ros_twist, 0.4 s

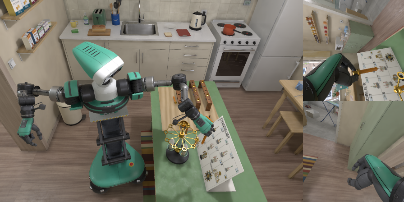R 330 -398 380, 12 22 -97, 86 -50 -1, 16, tips 15 25 125, 15 68 125, 6 44 74, -10 40 66, -21 38 59. L 532 503 404, -11 59 -80, -98 -19 -1, 2, tips 15 -34 124, 16 -57 125, 6 -45 64, -10 -43 57, -22 -42 51. Base. Camera 1103 -27 1278, -70 23 -68, 28 96 4

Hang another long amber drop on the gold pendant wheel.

right_twist: {linear: {x: 0.000, y: 0.000, z: 0.000}, angular: {x: 0.00, y: 0.00, z: 0.00}}
right_gripper: {position: 0.016}
right_thumb: {thumb_x: 0.000, thumb_y: 0.000, thumb_z: 0.000}
right_index: {index_x: 0.000, index_y: 0.000, index_z: 0.000}
right_middle: {middle_x: 0.000, middle_y: 0.000, middle_z: 0.000}
right_ring: {ring_x: 0.000, ring_y: 0.000, ring_z: 0.000}
right_little: {little_x: 0.000, little_y: 0.000, little_z: 0.000}
left_twist: {linear: {x: -0.041, y: -0.158, z: 0.058}, angular: {x: 0.11, y: -0.02, z: -0.51}}
left_gripper: {position: 0.000}
left_thumb: {thumb_x: 0.002, thumb_y: -0.012, thumb_z: -0.005}
left_index: {index_x: 0.002, index_y: 0.009, index_z: -0.005}
left_middle: {middle_x: 0.000, middle_y: 0.000, middle_z: 0.000}
left_ring: {ring_x: 0.000, ring_y: 0.000, ring_z: 0.000}
left_little: {little_x: 0.000, little_y: 0.000, little_z: 0.000}
cmd_vel: {linear: {x: 0.000, y: 0.000}, angular: {z: 0.000}}
